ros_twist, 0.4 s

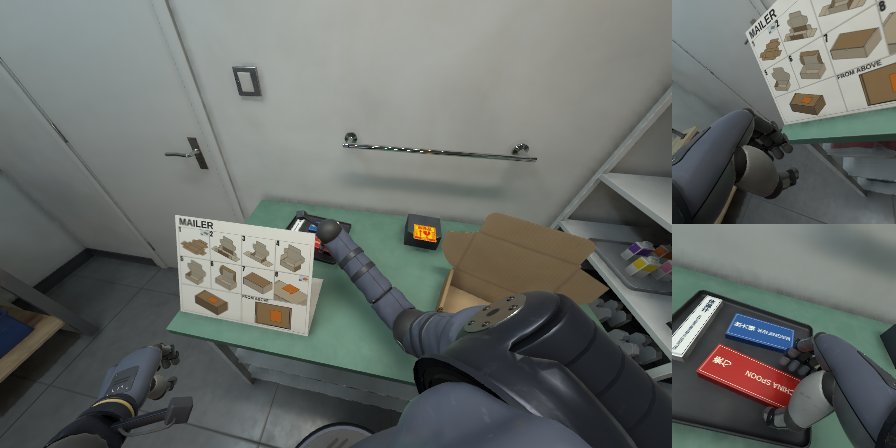R 608 -339 838, 28 14 -95, 47 -88 1, 59, tips 15 10 125, 21 83 126, 4 83 125, -12 84 121, -27 86 109. L 420 148 922, 24 -5 -97, -95 20 -24, 18, tips 15 -30 124, 21 -63 125, 4 -63 125, -12 -64 122, -27 -66 109. Base. Head -34 42. Camera 119 -47 1442, 62 -42 -67, -56 -83 0

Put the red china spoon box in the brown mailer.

right_twist: {linear: {x: 0.001, y: 0.000, z: -0.020}, angular: {x: 0.00, y: 0.00, z: 0.00}}
right_gripper: {position: 0.058}
right_thumb: {thumb_x: 0.000, thumb_y: 0.004, thumb_z: 0.000}
right_index: {index_x: 0.000, index_y: -0.005, index_z: 0.000}
right_middle: {middle_x: 0.000, middle_y: -0.005, middle_z: 0.000}
right_ring: {ring_x: 0.000, ring_y: -0.005, ring_z: 0.001}
right_little: {little_x: 0.000, little_y: -0.004, little_z: 0.000}
left_twist: {linear: {x: 0.000, y: 0.000, z: 0.000}, angular: {x: 0.00, y: 0.00, z: 0.00}}
left_gripper: {position: 0.019}
left_thumb: {thumb_x: 0.000, thumb_y: 0.000, thumb_z: 0.000}
left_index: {index_x: 0.000, index_y: 0.000, index_z: 0.000}
left_middle: {middle_x: 0.000, middle_y: 0.000, middle_z: 0.000}
left_ring: {ring_x: 0.000, ring_y: 0.000, ring_z: 0.000}
left_little: {little_x: 0.000, little_y: 0.000, little_z: 0.000}
cmd_vel: {linear: {x: 0.000, y: 0.000}, angular: {z: 0.000}}
head: {pan: 0.00, tilt: 0.00}
